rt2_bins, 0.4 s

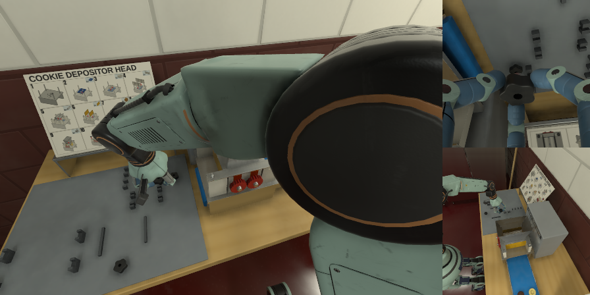R 427 265 979, 27 -5 -96, 66 74 15, 29, tips 0 -21 146, 21 12 146, -20 12 146. Base. Camera 56 187 1437, 68 -21 -70, -29 -96 0

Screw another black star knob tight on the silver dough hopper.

0 107 56 160 127 131 105 229 128 128 128 128 128 128 128 128 128 128 128 128
